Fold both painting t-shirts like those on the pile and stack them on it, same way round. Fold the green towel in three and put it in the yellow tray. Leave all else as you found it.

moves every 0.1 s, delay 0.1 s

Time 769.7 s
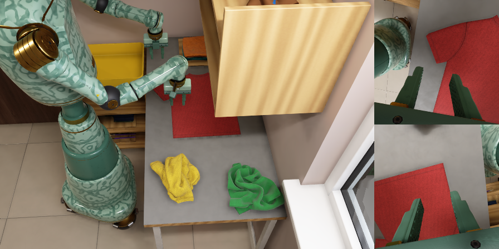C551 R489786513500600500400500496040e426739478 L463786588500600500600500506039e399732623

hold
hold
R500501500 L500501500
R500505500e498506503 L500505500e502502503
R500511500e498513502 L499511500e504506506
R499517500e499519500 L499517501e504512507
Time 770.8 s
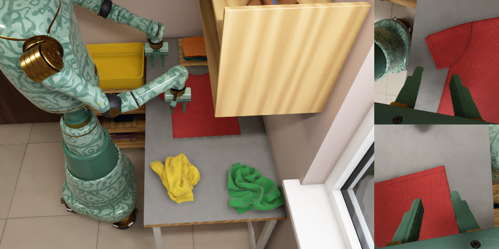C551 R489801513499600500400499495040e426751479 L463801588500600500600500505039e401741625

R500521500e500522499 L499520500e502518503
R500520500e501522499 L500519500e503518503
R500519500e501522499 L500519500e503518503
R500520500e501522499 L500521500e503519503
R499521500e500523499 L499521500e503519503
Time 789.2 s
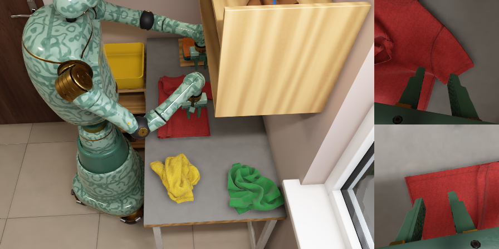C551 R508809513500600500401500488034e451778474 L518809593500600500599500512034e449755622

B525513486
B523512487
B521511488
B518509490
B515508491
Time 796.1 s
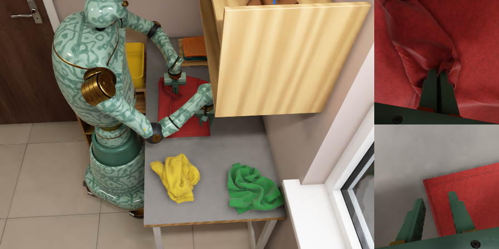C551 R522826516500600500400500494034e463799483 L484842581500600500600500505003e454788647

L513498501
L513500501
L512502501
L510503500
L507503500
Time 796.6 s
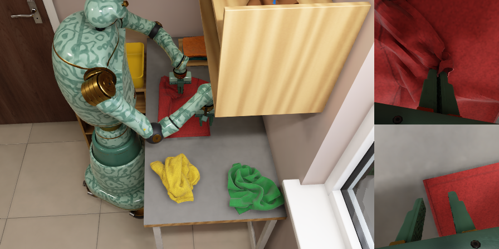C551 R522826516500600500400500494034e463799483 L491841582499600500600501505003e456788645

hold
L501500500
hold
hold
L498499500500500500531
L498497500
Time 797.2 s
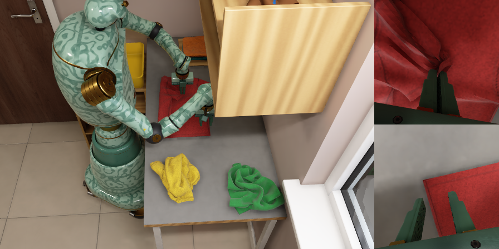C551 R522826516500600500400500494034e463799483 L493842582500600500600500505003e457788644

L498496500
L498497500
hold
L499499500
hold
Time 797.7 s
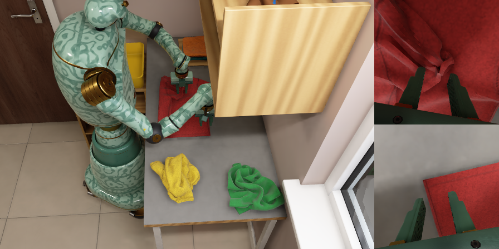C551 R522826516500600500400500494034e463799483 L492841582500600500600500505034e457788645

hold
R500500500 L502494500
L505488501
R500501500e500500497 L508482501
R500502500e500500497 L511479501
R500503500e499501500 L517483502
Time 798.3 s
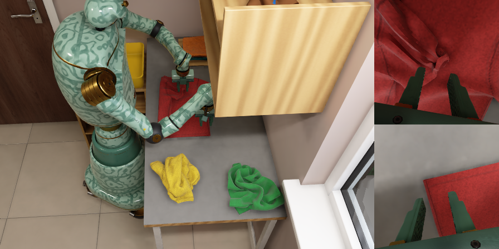C551 R522827516500600500400500494034e463799482 L494836582500600500600500505034e459785645

R500504500 L522489504
R500504500 L525495505
R501504500 L526498505
R501504500 L526500505
R501504500 L527500506
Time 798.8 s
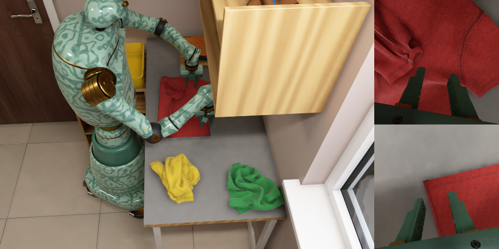C551 R522829516500600500400500494034e463800484 L506831584499600500600501505034e464781643

R501504501 L527499505
R501504501 L527499505
R501505500 L526499505
R500505500 L526499506
R500506500 L526499505e508498485
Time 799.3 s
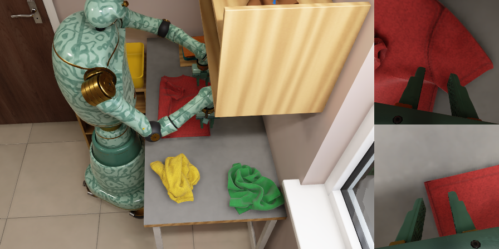C551 R523831516500600500400500494034e461801486 L520831586499600500600501505034e469779637

R501506500 L526500505
R501507500 L526504505
R501507500 L525507504
R501508501 L523511503
R500511500 L520516503
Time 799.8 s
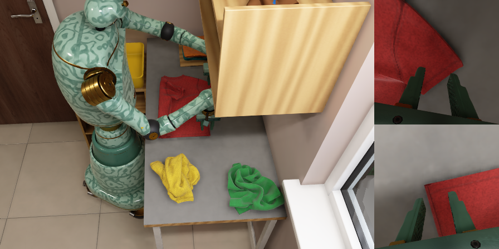C551 R524835516500600500400500494034e459802490 L535833589499600500600501505034e474777628

R499516500 L512521502
R500519500 L504524501
R500518500 L500521501
R499514501 L500515500
R499507500 L500508500
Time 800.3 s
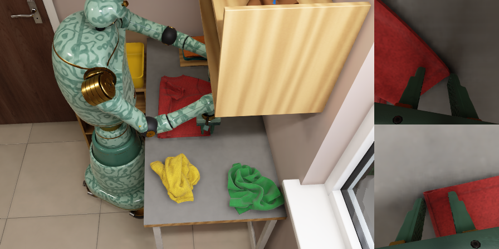C551 R524844516500600500400500494034e456804495 L540844590499600500600501505034e476778620

hold
hold
hold
hold
R499503500500501500497 L499502500500500500497
hold
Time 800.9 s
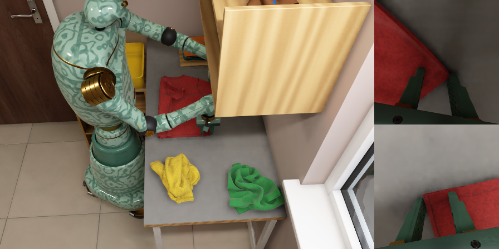C551 R524845516500600500400500495034e455804496 L540845590500600500600500505034e476778619

R500502500500500500497
L500502500500500500497
R501503500500500499497
L500502500500500500497
R500503500500500500497
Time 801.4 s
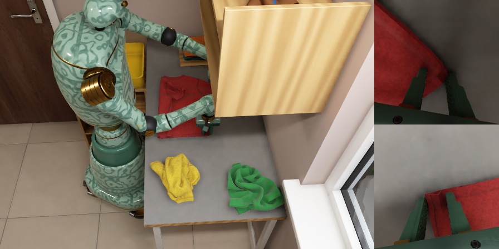C551 R523845516500600500400500495027e455804496 L540845590500600500600500505026e475778620

L500502500500500500497
R501503500500500499497
L500502500500500500497
R501503500500500500497
L500502500500499500497
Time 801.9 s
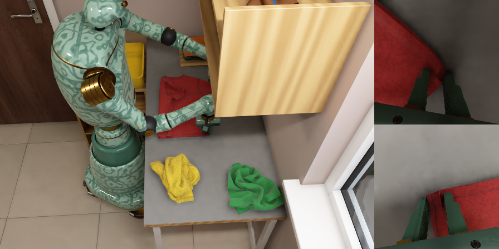C551 R523845516500600500400500495021e455804496 L540845590500600500600500504021e475778620

R501503500500500499497
L500502500500500500497
R500502499500500499497
L501502500500500500497
R501503499500500500497
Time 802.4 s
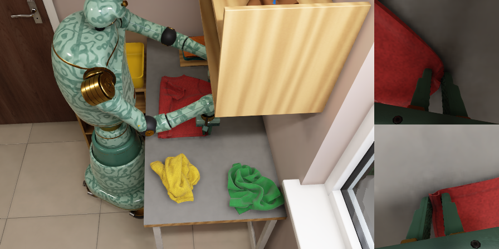C551 R523845516500600500400500495016e455804496 L540845590500600500600500505013e475778620

L500502500500500500497
R501503500500500500497
L500502500500500500497
R501503499500500499497
L500502500500500500497
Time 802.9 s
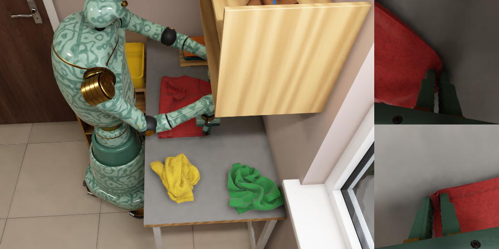C551 R523845516499600500400499495010e456804496 L540845590500600500600500505007e476778620

R501503499500500499497
hold
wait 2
R502500499 L500497500
R501497499 L499490500
R500493499500499500495 L498482500
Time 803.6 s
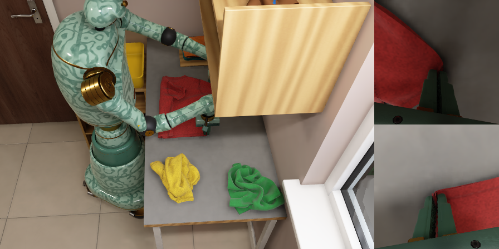C551 R523845516500600500400500495005e455804496 L540845590500600500600500505003e475778620

R498490500 L495477500
R497489500 L492475499
R496490500 L491477500
R495491499 L489478499
R494493499 L485479499
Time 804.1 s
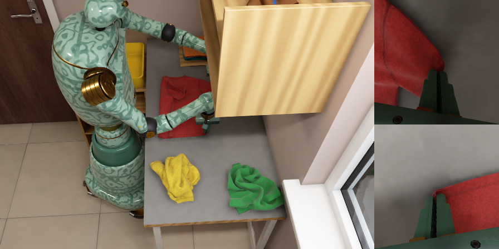C551 R522840516500600500400500494003e456804494 L537834590501600500600499505003e475777627

R493494500 L482481499
R493493500 L481483499
R493494499 L480485499
R492495499 L479486499
R492496499500501500500 L477488499
